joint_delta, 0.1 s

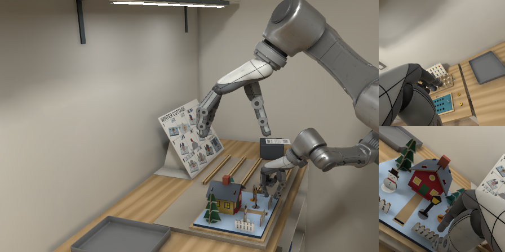R joints -2 27 -37 122 -14 -83 60, 475 -240 869, 5 -2 -100, 95 -30 5, 5, tips 16 35 134, 17 66 136, 7 47 80, -10 43 72. L joints 56 66 -35 133 61 -96 68, 589 252 1248, 0 0 -100, -100 0 0, 104, tips 9 10 133, 25 -112 135, 6 -113 135, -11 -113 131. Torso joints 850. Base. Camera 575 996 1465, 14 -95 -27, -99 -13 -3

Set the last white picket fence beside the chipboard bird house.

R494524516538516472483501t500500500i500500500m500500500r500500499 L500500500501500499501500 B500500500
